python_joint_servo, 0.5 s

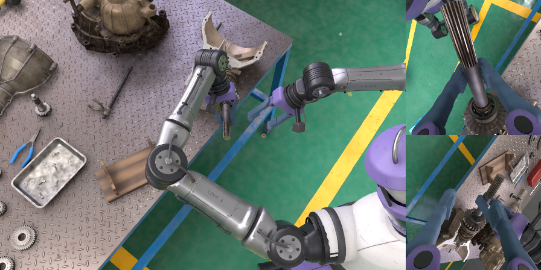R joints 112 -7 -91 78 -64 55 -83, 403 239 1115, 0 59 -81, 23 79 57, 55. L joints 114 53 -110 87 124 -104 28, 454 329 1044, -38 -16 -91, 7 98 -20, 12. Torso joints 214. Camera -148 455 2168, 45 -4 -89, -14 -99 -3
right.servo_j([1.960, -0.116, -1.597, 1.363, -1.116, 0.954, -1.456])
right.gripper.move(0.055)
left.servo_j([1.989, 0.924, -1.925, 1.519, 2.170, -1.812, 0.484])
left.gripper.move(0.012)
torso.move(0.214)

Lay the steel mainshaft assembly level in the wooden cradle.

right.servo_j([1.907, -0.173, -1.608, 1.349, -1.161, 0.783, -1.364])
left.servo_j([1.975, 0.958, -1.890, 1.529, 2.267, -1.770, 0.548])
left.gripper.move(0.000)
